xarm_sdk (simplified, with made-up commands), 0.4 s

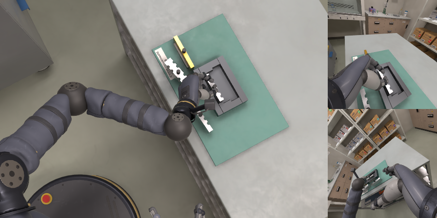R 431 43 260, 14 94 -32, 94 -23 -26, 96, tips 15 -12 123, 21 106 124, 4 106 125, -13 107 122, -28 104 102. L 635 347 93, 69 1 -72, 5 -100 4, 8, tips 16 -31 124, 15 -62 126, 7 -46 65, -10 -41 58, -22 -42 51. Camera 424 111 1327, 4 17 -99, 96 -28 0
right.set_servo_cartesian([430.6, 43.0, 260.3, -141.2, -65.6, 40.1])
right.set_gripper_position(850)
right.move_thumb(14.9, -12.0, 123.1)
right.move_index(21.1, 105.6, 124.2)
right.move_middle(3.9, 106.3, 125.3)
right.move_ring(-12.6, 106.7, 121.6)
right.move_little(-28.2, 104.3, 102.2)
left.set_servo_cartesian([634.8, 347.1, 92.7, 176.8, -43.8, 5.1])
left.set_gripper_position(72)
left.move_thumb(15.5, -30.7, 124.5)
left.move_index(15.2, -62.0, 125.8)
left.move_middle(6.5, -45.6, 64.7)
left.move_ring(-10.2, -41.3, 57.6)
left.move_little(-22.2, -41.7, 51.3)

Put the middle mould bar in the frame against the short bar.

right.set_servo_cartesian([430.4, 43.0, 260.5, -141.2, -65.6, 40.1])
left.set_servo_cartesian([573.5, 383.3, 100.0, 178.5, -44.9, 7.0])
left.move_thumb(15.7, -30.5, 124.5)
left.move_index(15.4, -63.0, 125.7)
left.move_middle(6.5, -43.5, 71.9)
left.move_ring(-10.2, -40.7, 62.3)
left.move_little(-21.2, -39.3, 58.2)
